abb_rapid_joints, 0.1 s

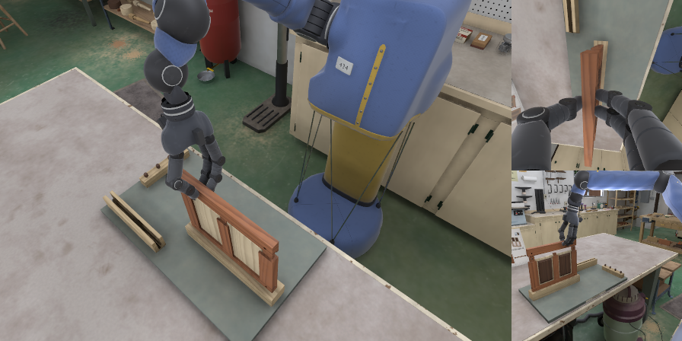R joints 129 24 -114 89 -67 36 -18, 841 -35 305, 9 24 -97, -100 5 -8, 14, tips 0 -31 175, 15 6 178, -15 5 176. Torso joints 641. Base. Camera 1107 356 890, -48 -42 -77, -63 77 -3
MoveAbsJ [129.1,23.8,-113.9,89.2,-66.8,36.1,-17.8], vmax, fine, tool0;
g_MoveTo 14.2;
Set_thumb [0.0,-31.2,175.2];
Set_index [15.2,5.6,177.8];
Set_middle [-15.2,5.5,176.4];
Set_torso [641.1];
Set_base [0.0,0.0,0.0];

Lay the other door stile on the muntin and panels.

MoveAbsJ [128.7,24.0,-113.8,89.5,-66.6,35.6,-17.5], vmax, fine, tool0;
g_MoveTo 0.0;
Set_thumb [0.0,-9.9,167.7];
Set_index [15.2,-15.6,166.8];
Set_middle [-15.2,-10.4,168.4];
Set_base [-0.1,0.0,0.0];
